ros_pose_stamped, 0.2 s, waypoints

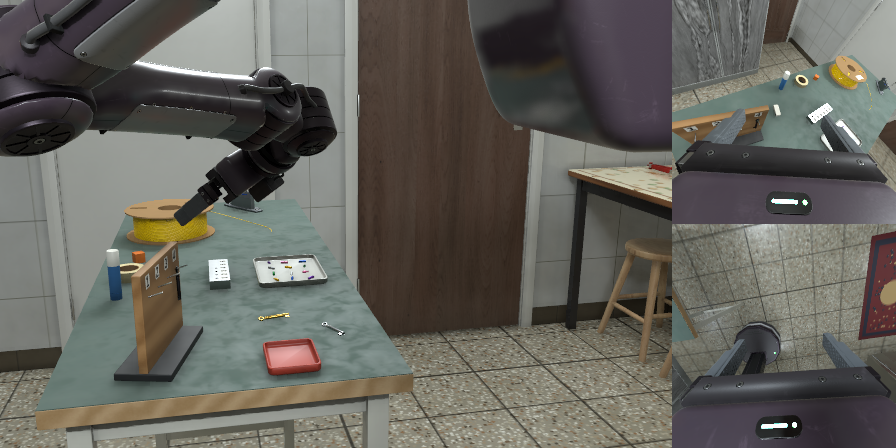R 550 -347 352, 0 0 -100, 0 -100 0, 110. L 578 350 208, 60 59 -55, 78 -57 24, 110. Camera -351 287 397, 96 -12 -24, -12 -99 -1
right_pose: {position: {x: 0.5497, y: -0.3473, z: 0.3516}, orientation: {x: 1.000, y: 0.000, z: -0.001, w: 0.000}}
right_gripper: {position: 0.1100}
left_pose: {position: {x: 0.5777, y: 0.3500, z: 0.2085}, orientation: {x: -0.757, y: -0.449, z: -0.461, w: 0.114}}
left_gripper: {position: 0.1100}

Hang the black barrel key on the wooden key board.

right_pose: {position: {x: 0.5496, y: -0.3471, z: 0.3520}, orientation: {x: 1.000, y: 0.000, z: -0.001, w: 0.000}}
left_pose: {position: {x: 0.5718, y: 0.3387, z: 0.2064}, orientation: {x: -0.771, y: -0.430, z: -0.440, w: 0.162}}
